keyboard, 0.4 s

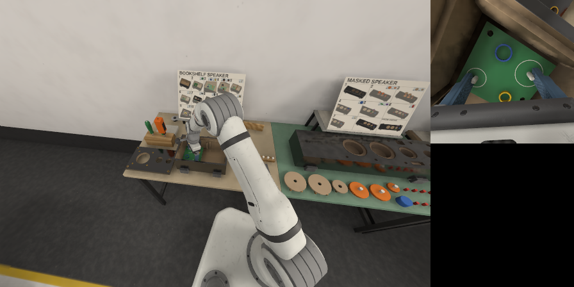R -140 744 511, -13 99 -6, -48 -1 88, 96. Base. Head 20 51. Camera 806, 0 78 62, 100 0 0

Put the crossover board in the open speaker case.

> f16 w1 x9
